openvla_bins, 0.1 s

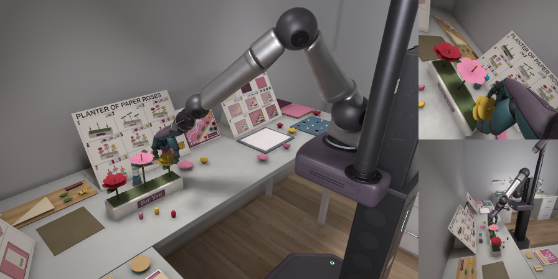R -150 63 1034, -3 88 47, -91 -22 35, 39, tips 14 10 125, 15 84 126, 7 43 74, -9 40 66, -21 39 59. Base. Camera 645, -2 -90 -44

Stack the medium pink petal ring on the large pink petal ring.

128 128 128 128 128 128 103 128 128 128 128 128 128 128 128 128 128 128 128 128 128 128 128 128 128
